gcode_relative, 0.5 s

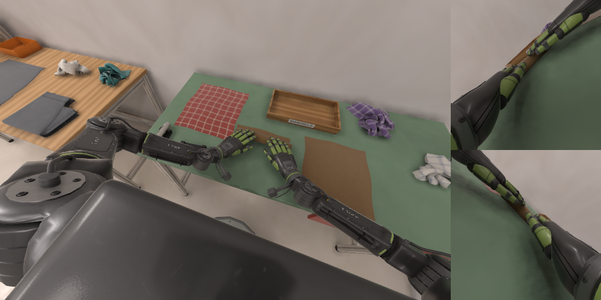R 451 -69 823, 41 23 -88, 76 44 47, 30, tips 56 104 75, 27 144 97, 5 154 102, -18 145 98, -40 123 85. L 454 85 824, 41 -23 -88, -77 44 -47, 29, tips 55 -104 74, 27 -143 97, 5 -153 101, -18 -145 97, -40 -123 85. Base. Head 20 58. Camera 87 24 1427, 50 18 -85, 34 -94 0

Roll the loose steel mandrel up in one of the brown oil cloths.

T1 G91 G1 X0.0 Y-0.2 Z-4.6 A0.0 B0.0 C0.0 S29.4
T1 M100 (middle) 0.0 -1.5 1.3
T2 G91 G1 X-0.3 Y0.7 Z-4.4 A0.0 B0.0 C0.0 S29.4
T2 M100 (middle) -0.2 0.3 1.3
